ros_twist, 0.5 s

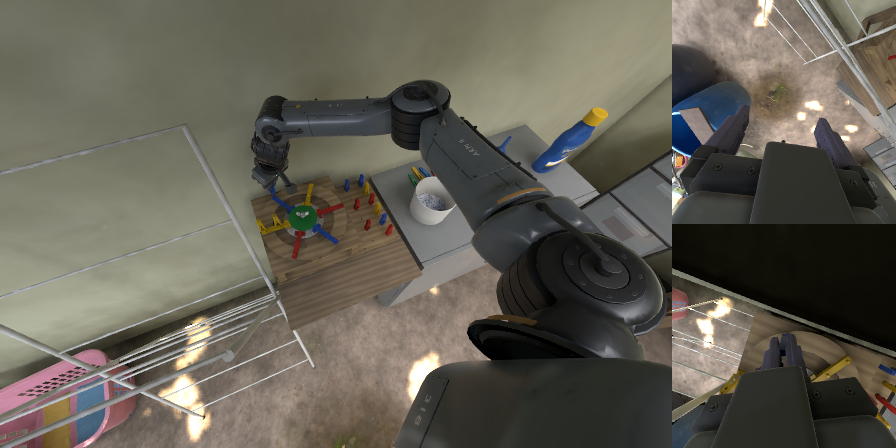R 649 -335 186, 35 -2 -94, -4 -100 0, 11. L 320 250 554, 0 0 -100, 0 -100 0, 94. Base. Head -55 62. Camera 197 -53 834, 27 -39 -88, -82 -58 0

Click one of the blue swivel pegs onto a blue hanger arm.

right_twist: {linear: {x: 0.000, y: 0.001, z: -0.055}, angular: {x: 0.00, y: 0.00, z: 0.00}}
right_gripper: {position: 0.000}
left_twist: {linear: {x: 0.000, y: 0.000, z: 0.000}, angular: {x: 0.00, y: 0.00, z: 0.00}}
left_gripper: {position: 0.094}
cmd_vel: {linear: {x: 0.000, y: 0.000}, angular: {z: 0.000}}
head: {pan: 0.00, tilt: 0.00}
